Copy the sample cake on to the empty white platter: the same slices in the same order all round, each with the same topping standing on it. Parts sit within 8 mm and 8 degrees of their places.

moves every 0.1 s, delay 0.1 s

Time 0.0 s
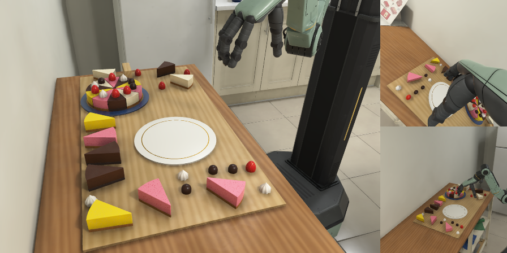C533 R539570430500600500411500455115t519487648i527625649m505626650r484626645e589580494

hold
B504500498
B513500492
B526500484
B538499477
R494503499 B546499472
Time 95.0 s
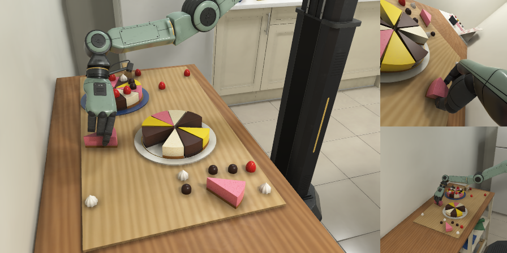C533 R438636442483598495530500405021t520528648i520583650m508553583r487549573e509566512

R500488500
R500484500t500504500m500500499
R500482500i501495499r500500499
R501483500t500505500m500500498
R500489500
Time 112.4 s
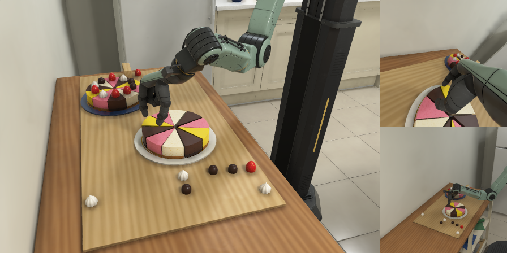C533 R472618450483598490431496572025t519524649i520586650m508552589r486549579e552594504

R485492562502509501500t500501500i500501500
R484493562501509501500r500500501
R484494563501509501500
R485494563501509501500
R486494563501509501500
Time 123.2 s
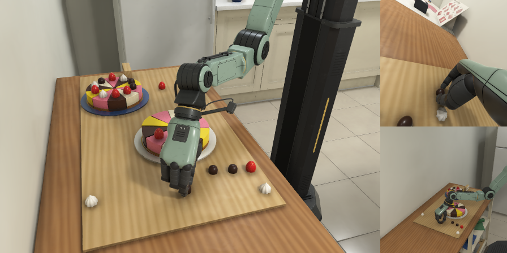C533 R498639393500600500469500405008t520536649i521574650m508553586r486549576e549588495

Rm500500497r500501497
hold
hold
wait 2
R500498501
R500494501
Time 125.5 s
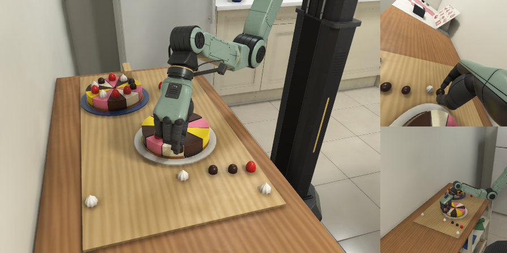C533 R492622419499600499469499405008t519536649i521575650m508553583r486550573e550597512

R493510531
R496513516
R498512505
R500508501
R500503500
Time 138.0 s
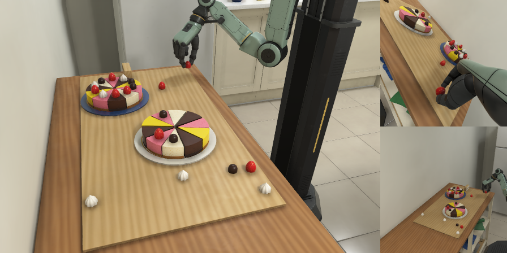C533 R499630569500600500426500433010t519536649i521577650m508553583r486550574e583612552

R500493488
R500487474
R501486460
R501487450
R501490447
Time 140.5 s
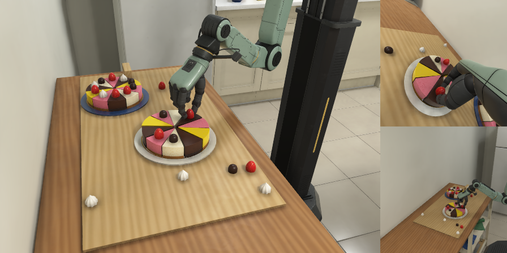C533 R500628463500600501426500433010t519536649i521577650m508553583r486550574e574611539

hold
Rt501504499m500500499r500500499
R500501500t500502500i500498500
R500502500t500499500i500501500m500500501r500500501
Rm500500501r500500501
Rt500499500i500501500
R500500500t500499500i500501500
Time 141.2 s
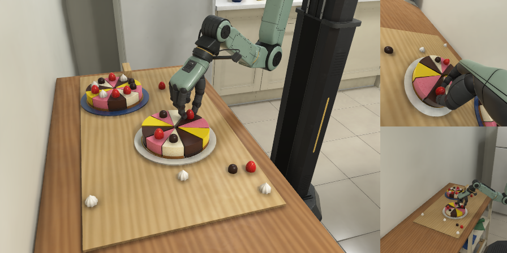C533 R500628463500600500426500433012t519535649i521578650m508553583r486550574e574611540

R500497500t500498500i499502500
R500489500t500493500i499506500m500500501r500500501
R500479500t500491500i499509500m500500503r500499503
R505478493t500493500i499506500r500499504
R513483483m500500503r500499504
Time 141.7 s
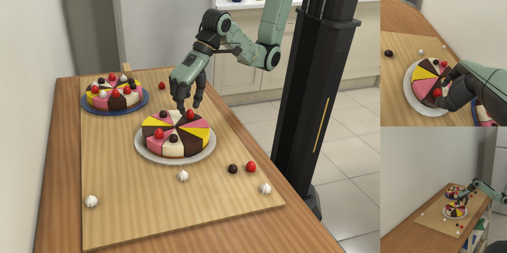C533 R501621462500600500426500433024t519526649i520586650m508553586r486549577e571610537

R524490470m500500503
R533495459
R538501454r500500501
R540504452m499500501
R540508453
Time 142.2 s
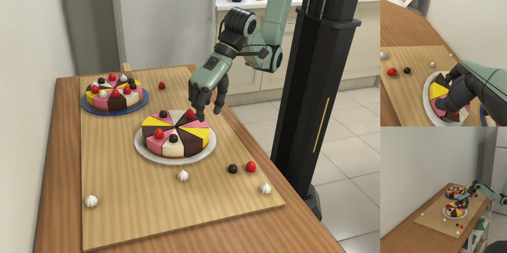C533 R519619440499600501426500433025t519525649i519586650m508553589r486549580e573608527

R539511453
R538514454m500500501
R536517456t500501500
R529519466
R519519478499500499500
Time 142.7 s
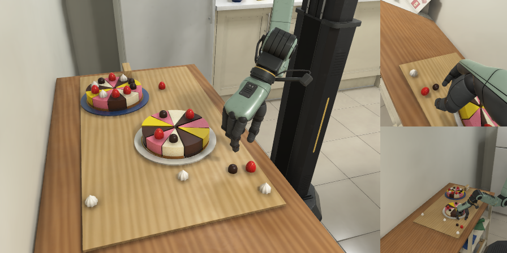C533 R539628416499600502426501433024t519526649i519586650m508552590r486549580e577605515

R509513489
R502505497
hold
hold
hold
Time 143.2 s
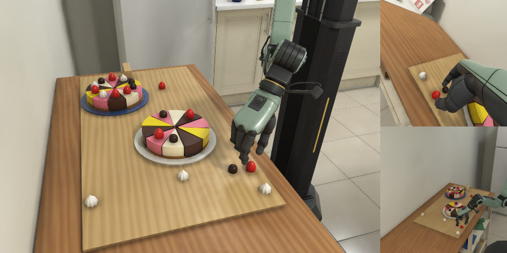C533 R542631413500600501426500433024t519526649i519586650m508552590r486549580e578605515

R500500500
R500503500t500504500i500496500
R500511500t501506500i501493500
R500518500t500506500
R500517500t500506500i501493500
R500513500t500505500i501493500
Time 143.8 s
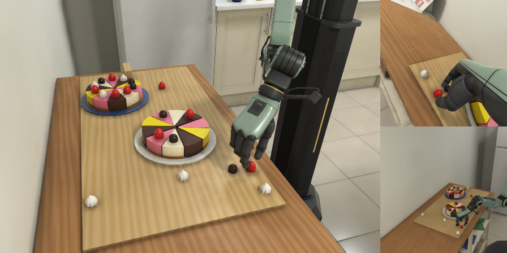C533 R542637413500600501426501433015t520532649i520580650m508552590r486549580e578606516

R500509501t500505500i501494500
R500505500t500505500
Rt500504499i500496499m500500499r500500499
Ri500495498m500500496r500500497
Rr500500496
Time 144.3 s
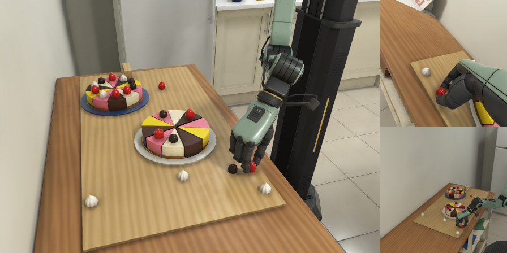C533 R542639413500600500426500433010t519535649i521576651m508553589r486549579e578606517

Rt501504499m500500496
Rm500500496r500500497
hold
hold
Rr500501499
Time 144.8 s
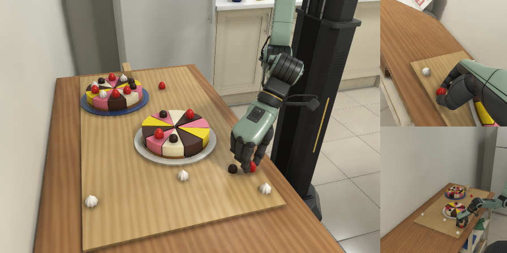C533 R542639413500600500426500433010t519535649i521575650m508553583r486549574e578606517

R500502501
R500501501
R500498501
R500494501
R500487500
R500483500
R500483500
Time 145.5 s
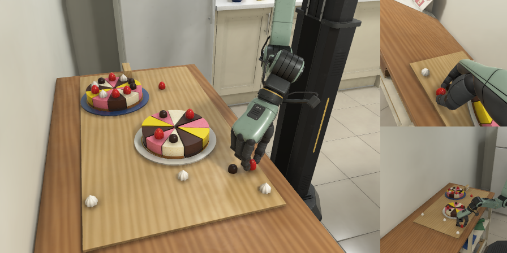C533 R542635413500600500426500433010t520535649i521575650m508553583r486550574e578606516

R500486500
R500493500
hold
R500500500
hold
R498497502500501500500
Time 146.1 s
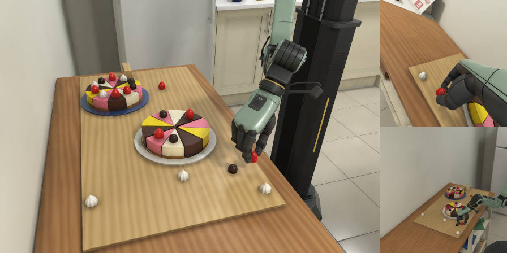C533 R542631413500600500426500433010t520535649i521575650m508553583r486550574e578605515

R491490507500505500500
R482483515500511500500
R471481524500519500500
R461483532500525500500
R456487536500528500500
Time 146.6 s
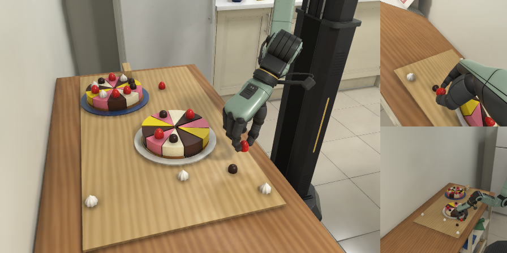C533 R532624421500600500413500451010t520535649i521575650m508553583r486550574e575605515

R455491537501529500500
R457497536501528501500
R462504532501524501500
R473511523501518500500
R483514514501511500500
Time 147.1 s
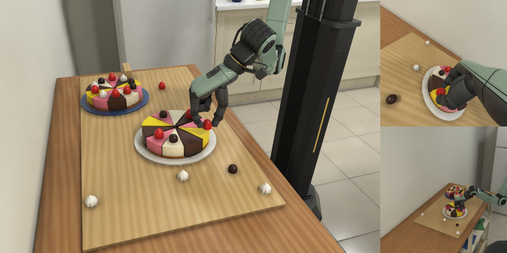C533 R509622440501600499400500498010t520535649i521575650m508553583r486550574e570604515

R492514506501505501500
R498511502
R501506500
R500502500
hold
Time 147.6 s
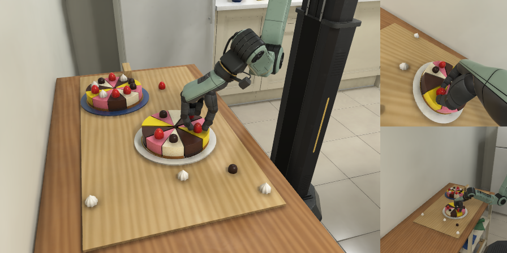C533 R506627442500600500400500505010t520535649i521575650m508553583r486550574e570605517

hold
hold
Rt500504499i501497500
R500501500t500502500i500499500
Rt500499500i500500499
Ri500500499
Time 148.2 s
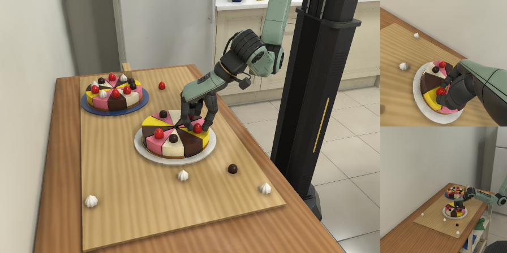C533 R506628442500600500400500505011t520535649i521576650m508553583r486550574e570605517

R500500500t500499500i500501500
R500496500t500499500
R501485500t500498500i499502500
R502476498500498500500t500494500i499505500m500500501r500500501
R507479490500490500500t500493500i499508500m500500503r500499503
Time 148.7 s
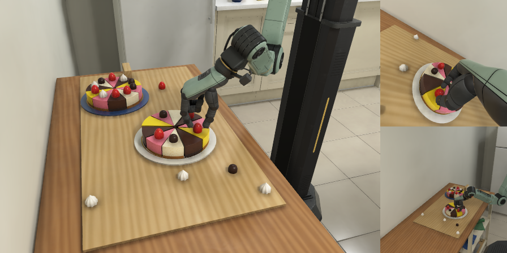C533 R507623442500600500400500505014t519533649i521578650m508553583r486550574e569604516

R514486481500482500500i499507500r500499504
R520497474500474500500m500500503r500499504
R524505469500469500500m500500503r500500503
R525510468500467500500r500500502
R525513467499467500500m500500502
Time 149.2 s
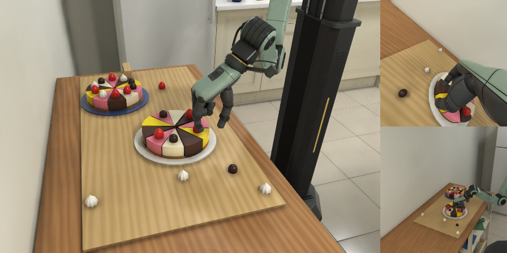C533 R518621428499600501410500456024t519526649i520586650m508553588r486549579e571604515

R525516467499467499500m500500502
R524518469499469499500
R519518475499475500500
R513517483499483500500
R506510492498491499500
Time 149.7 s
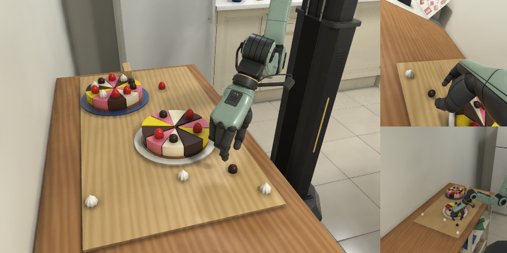C533 R529630413499600501443501418024t519526649i520586650m508552589r486549579e571604514

R502503498
hold
hold
R499510500t500503500i500498500
R499519500t500507500i500495500
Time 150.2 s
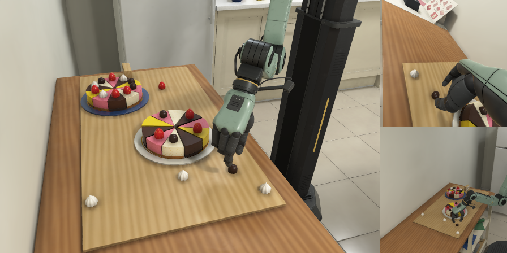C533 R529632412500600500445500416023t519527649i520586650m508552589r486549579e571605515

R500519500
R500514500500500500500t500506500i501495500
R501510500t500505500i501495500
R501506500t500505500i501495500
R500502500t500505500i500495500
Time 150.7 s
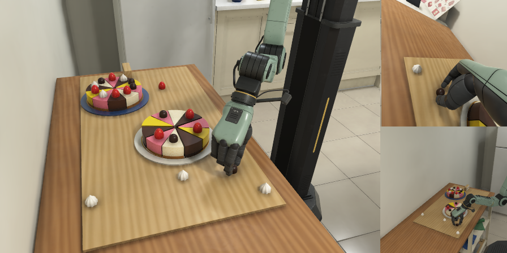C533 R530640412500600500445500416011t520536649i521578650m508552589r486549579e572605517

Rt500501500i500499500
Rt500504499i500496499m500500499r500500499
Rt500504498m500500496r500500497
Rt500506499i500494499r500500496
Rt500506499i501495499m500500496
Rm500500497r500501497
Rm500500497
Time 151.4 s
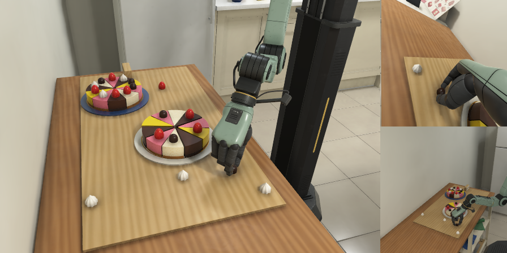C533 R529640412500600500445500416009t519537649i521577650m508553585r486549575e572605517

hold
hold
R500497500
R500493500
R500488500
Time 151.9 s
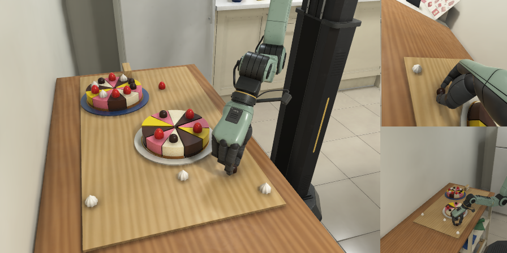C533 R529638412500600500445500416009t519537649i521577650m508553583r486550574e572605517

R500484500
R500483500
R500485501
R500492500
R500498500
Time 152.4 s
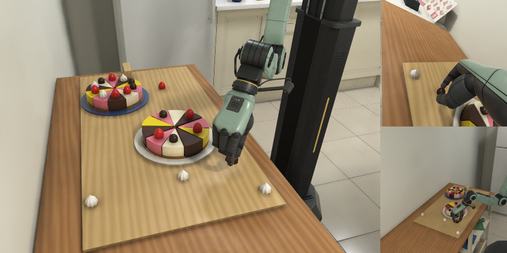C533 R529631412500600500445500416009t519537649i521577650m508553583r486550574e571604515

hold
hold
R492490506500504500500
R483480513500509500500
R471476522500515500500
R461476530501521500500
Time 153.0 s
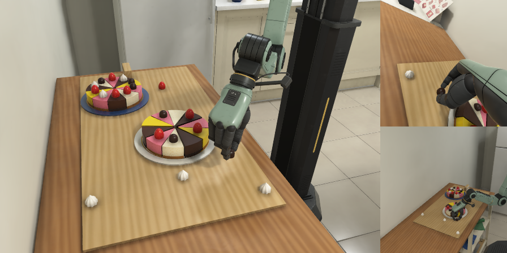C533 R524625416500600500438500422009t519537649i521577650m508553583r486550574e569604515

R456477534501524500500
R454479535501524500500
R457484533501523500500
R460490530501522500500
R459500531501522501500t502505499r500500499
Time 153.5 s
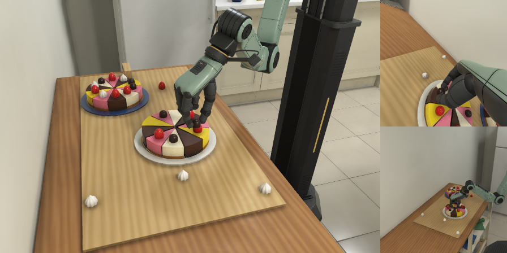C533 R501615434501600499410500456009t519537649i521577650m508553583r486550574e562602514

R456509534501523501500
R455516535501524500500
R456518533501524500500
R466520526501519501500
R478520517501512501500
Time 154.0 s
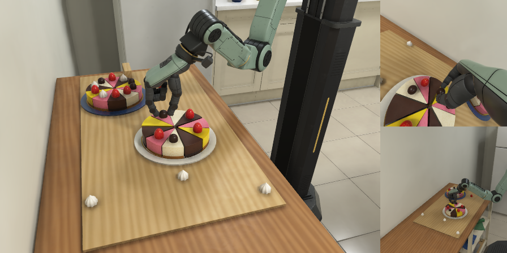C533 R477621452501600499400501497009t520537649i521577650m508553583r486550573e556601516

R490518509501506501500
R497514503
R500508500
hold
hold
